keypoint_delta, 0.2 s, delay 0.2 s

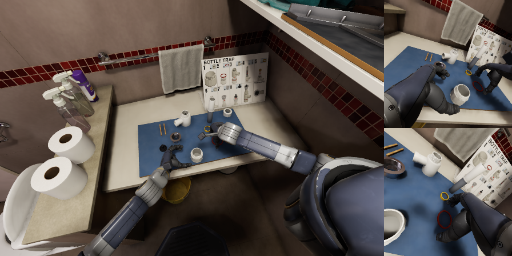R 117 656 443, 3 100 3, -12 -3 99, 82, tips 15 -2 124, 24 95 126, 6 95 125, -10 40 66, -21 40 59. L -35 634 331, 74 54 39, 47 0 -88, 80, tips 15 1 124, 23 -94 126, 6 -94 125, -10 -40 66, -21 -39 60. Base. Head -14 52. Camera 1520, 0 79 61, 100 0 0

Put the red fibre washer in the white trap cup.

R524513521477498486508504497i500501500m500501500r500500500l500499501 L500503500499500501499500501t500500500i500500500m501500500r499500500l500500500 B500500500 E501500
